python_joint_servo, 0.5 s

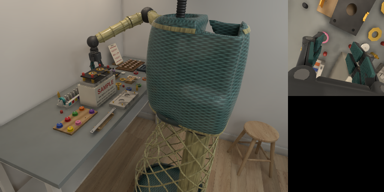R joints 106 43 59 103 -88 -74 -42, 754 -229 995, 3 -12 -99, -98 -18 -1, 62. Torso joints 752. Base. Camera -202 945 1575, 36 -79 -49, -91 -42 2
arm.servo_j([1.854, 0.745, 1.037, 1.800, -1.538, -1.283, -0.741])
arm.gripper.move(0.062)
torso.move(0.752)
base.move(0.000, 0.000, 0.000)

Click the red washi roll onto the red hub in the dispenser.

arm.servo_j([1.946, 0.864, 0.882, 1.939, -1.777, -1.402, -0.718])
